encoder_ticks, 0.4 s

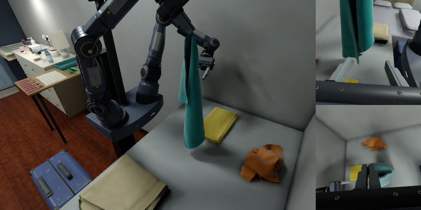R joints -38 24 26 47 -43 91 48, 462 18 1461, 60 23 -77, 3 -96 -26, 3. L joints -16 12 -45 103 47 89 -125, 396 209 1180, 9 -88 -47, -99 -10 0, 70. Torso joints 574. Base. Camera 798 -542 1600, -56 59 -58, 76 64 -8
1620,2325,2345,2578,1556,3087,2591,3,1868,2181,1536,3216,2578,3065,631,70,574,0,0,2048

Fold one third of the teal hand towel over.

1652,2295,2372,2621,1569,3062,2398,6,1868,2181,1536,3216,2578,3065,631,70,574,0,0,2048
